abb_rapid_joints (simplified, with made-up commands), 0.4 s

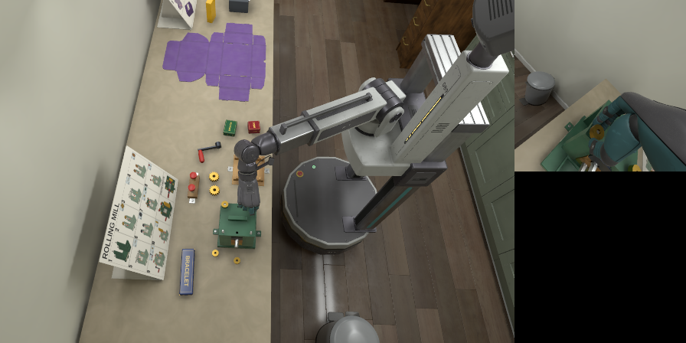R joints -27 95 117 34 -82 -70, 553 380 177, 1 -1 -100, -11 99 -1, 20, tips 15 30 122, 24 64 123, 6 66 123, -8 31 78, -18 32 70. Torso joints 704. Base. Camera 623 869 1370, -7 -47 -88, -100 3 6
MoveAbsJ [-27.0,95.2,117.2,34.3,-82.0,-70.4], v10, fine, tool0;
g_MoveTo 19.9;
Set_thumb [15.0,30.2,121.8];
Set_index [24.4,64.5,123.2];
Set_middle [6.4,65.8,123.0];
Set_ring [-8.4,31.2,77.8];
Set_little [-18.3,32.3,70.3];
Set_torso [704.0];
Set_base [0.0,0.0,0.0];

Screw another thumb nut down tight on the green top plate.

MoveAbsJ [-29.0,95.7,79.2,26.0,-70.1,-47.6], v400, fine, tool0;
g_MoveTo 3.8;
Set_thumb [16.0,38.2,118.8];
Set_index [23.4,59.5,122.1];
Set_middle [6.4,60.8,121.0];
Set_ring [-8.3,29.5,71.1];
Set_little [-15.7,31.4,63.1];
